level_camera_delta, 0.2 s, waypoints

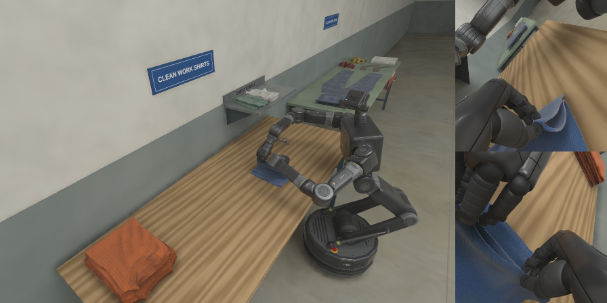R 191 961 1405, -9 95 30, -63 18 -75, 2, tips 15 35 125, 21 52 126, 4 51 125, -13 48 121, -28 49 109. L 303 962 1308, 5 94 33, -60 29 -74, 3, tips 14 -35 125, 21 -54 126, 4 -54 127, -13 -47 122, -28 -49 109. Base. Camera 1045, -3 53 85, 100 5 0

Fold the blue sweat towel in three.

R487511485500500499499t501513496i499492497m500497498r500500500l500501500 L487510486502500497497t501486496i499508497m500506497r500500500l500499500 B500500500
